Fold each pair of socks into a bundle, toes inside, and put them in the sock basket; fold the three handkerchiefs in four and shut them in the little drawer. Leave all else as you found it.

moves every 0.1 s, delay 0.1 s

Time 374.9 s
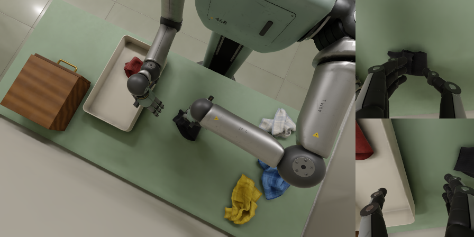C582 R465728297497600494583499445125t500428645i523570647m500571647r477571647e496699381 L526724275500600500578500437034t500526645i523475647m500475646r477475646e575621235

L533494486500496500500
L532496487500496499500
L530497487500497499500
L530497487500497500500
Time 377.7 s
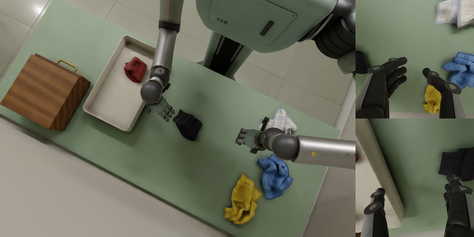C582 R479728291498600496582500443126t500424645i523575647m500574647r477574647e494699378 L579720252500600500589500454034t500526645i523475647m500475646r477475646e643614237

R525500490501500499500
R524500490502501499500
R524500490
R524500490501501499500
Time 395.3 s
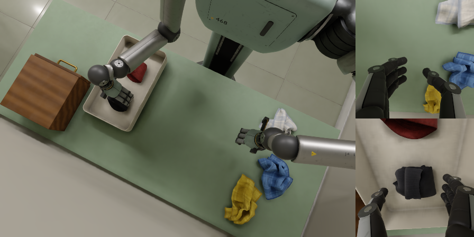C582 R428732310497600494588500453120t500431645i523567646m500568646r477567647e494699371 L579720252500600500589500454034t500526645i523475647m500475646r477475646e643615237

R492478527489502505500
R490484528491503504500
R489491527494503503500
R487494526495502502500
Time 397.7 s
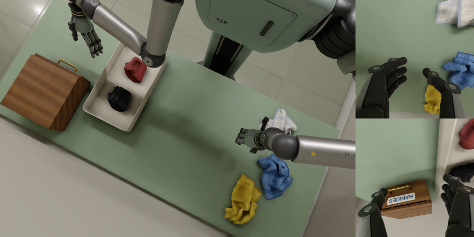C582 R395718365478588458580492441120t500431645i523567646m500568646r477567647e478690339 L579720252500600500589500454034t500526645i523475647m500475646r477475646e643615237

R498500502497504498500t500508500i500492500m500492500r500493500e493497497
R496499503495506497500t500511500i500490500m500490500r500490500e488494494
R494499504495508496500t500510500i500490500m500489500r500490500e486493494
R494500504494509495500t500507500i500489500m500489500r500489500e486492495
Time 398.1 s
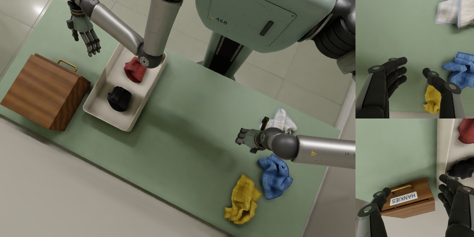C582 R394718366479587455576486436102t500439645i523558646m500559646r477559647e475688337 L579720252500600500589500454034t500526645i523475647m500475646r477475646e643615237

R494500504493510495500t500506500i500489500m500489500r500489500e487494498
R494501504493510494500t500506500i500488500m500489500r500489500e489496502
R494501503493509494500t500507499i500489500m500489500r500489500
R493500503493509495500t500508499i500488500m500488500r500488500
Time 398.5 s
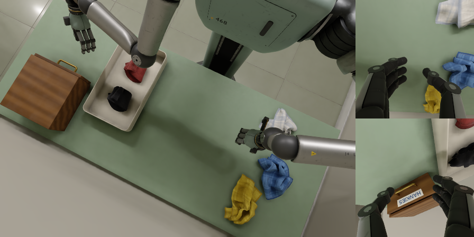C582 R391718367479584449564473428082t500446645i523545646m500545646r477546647e469686337 L579720252500600500589500454034t500526645i523475647m500475646r477475646e643615237

R493501503494510495500t500509500i500488500m500488500r500488500
R493501503494510495500t500510500i500488500m500488500r500488500
R494501502493510495500t500510500i500488500m500488500r500488500
R494501502493510495500t500510500i500490500m500489500r500489500
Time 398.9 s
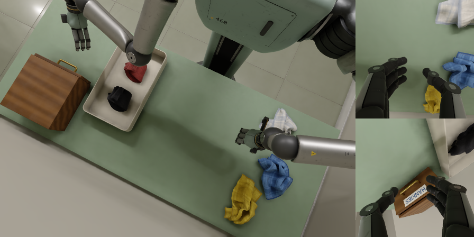C582 R388719368477580444550460423058t500456645i523531647m500531647r477532647e465684338 L579720252500600500589500454034t500526645i523475647m500475646r477475646e643615237

R493501501493510494500t500510500i500495500m500495500r500495500
R493502501494509495500t500511500i500497500m500496500r500496500
R493502502494509495500t500512500i500498500
R493502501493510495500t500502500r500497500
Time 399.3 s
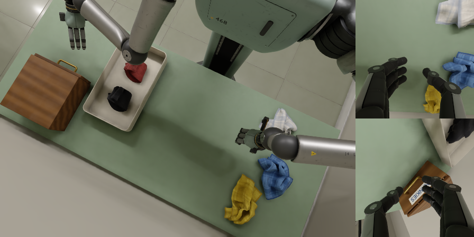C582 R384720368475576440535449421039t500467645i523524646m500523646r477524647e461682338 L579720252500600500589500454034t500526645i523475647m500475646r477475646e643615237

R493502500493510495500t500510497i500493498m500494498r500493498
R493502501493510495500t500502500i500499500m500500501r500500499
R493503501494510495500t500503500m500501500r500501500
R493503500494510495500t500508499i500498500m500497500r500498500
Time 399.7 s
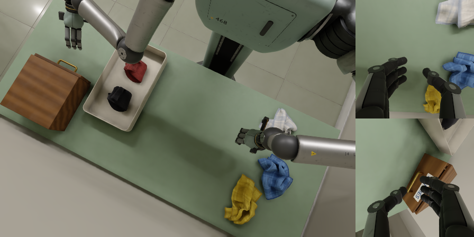C582 R381721368471571436518438424030t500474644i523520646m500521646r477520646e458680339 L579720252500600500589500454034t500526645i523475647m500475646r477475646e643615237

R493502499493509495500t500500501i500502501m500501500r500502501
R493503500493509495500t500501500i500501500m500501500r500501500
R493504500493510494500t500499501i500503501r500503501
R492504499493510494500
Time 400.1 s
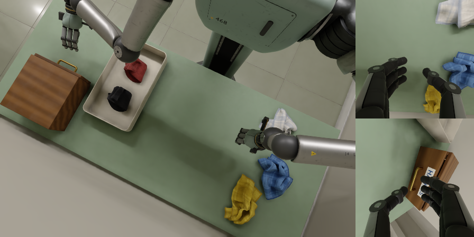C582 R377723367467567433502429429028t500476645i523521646m500521646r477521646e455678339 L579720252500600500589500454034t500526645i523475647m500475646r477475646e643615237

R492504497493509495500i500501500m500501500r500501500
R491507495493508494500
R490511492492507493500
R488513491492507494500
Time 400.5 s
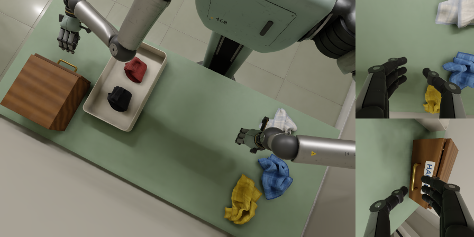C582 R373726365465562430486423438029t500476645i523522647m500522646r477522647e452676339 L579720252500600500589500454034t500526645i523475647m500475646r477475646e643615237

R489514490493507495500
R491512491495506496500
R494508494497504497500
R497503497498502498500
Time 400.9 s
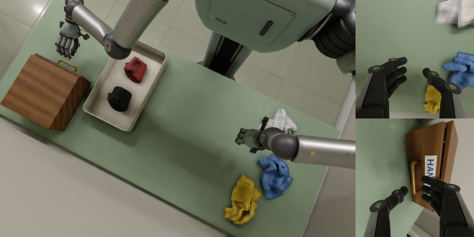C582 R368732361462558428475418448029t500476645i523522647m500522646r477523646e448673340 L579720252500600500589500454034t500526645i523475647m500475646r477475646e643615237

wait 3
R501499500
hold
R502499500
hold
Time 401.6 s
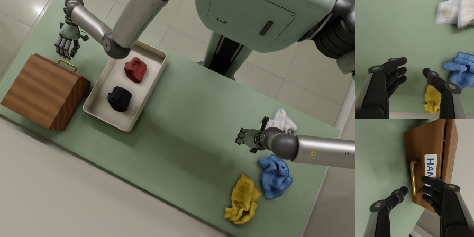C582 R367732360462557427473418449029t500476645i523522647m500522646r477523646e447673340 L579720252500600500589500454034t500526645i523475647m500475646r477475646e643615237

hold
hold
R500501499
R499502497
R499503496
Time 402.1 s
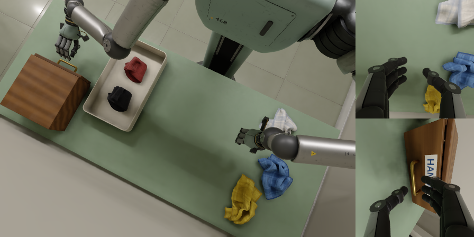C582 R368733360462557427473418449029t500476645i523522647m500522646r477523646e447673340 L579720252500600500589500454034t500526645i523475647m500475646r477475646e643615237

R498505494
R497506493
R497506493
R497506493
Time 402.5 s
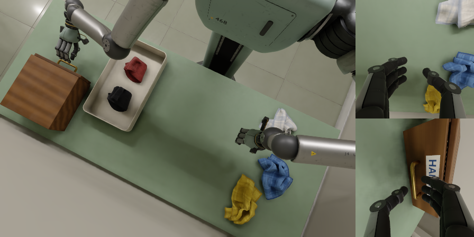C582 R366735357462557427473418449029t500476645i523522647m500522646r477523646e447672339 L579720252500600500589500454034t500526645i523475647m500475646r477475646e643615237

R497505494
R498504496
R499503497
R500501498
